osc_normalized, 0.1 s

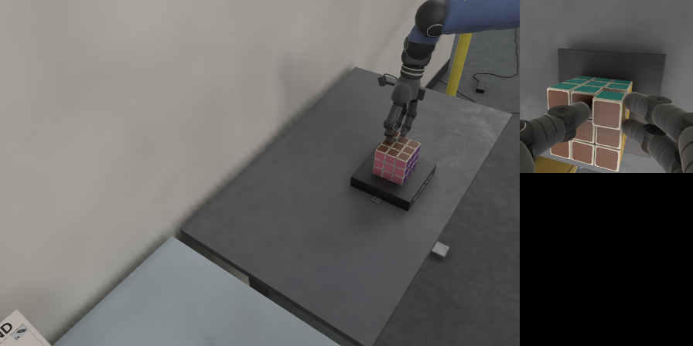R 779 -349 150, -5 25 -97, 20 -94 -26, 35, tips 0 -29 176, 15 28 178, -15 28 178. Base. Camera 199 557 1013, 59 -41 -70, -64 -77 -8

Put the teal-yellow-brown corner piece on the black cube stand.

[0.000, -0.007, -0.016, 0.098, 0.023, 0.000, 0.57, 0.000, 0.000, 0.000, 0.000, 0.000, 0.000, 0.000, 0.000, 0.000, 0.000, 0.000, 0.000]
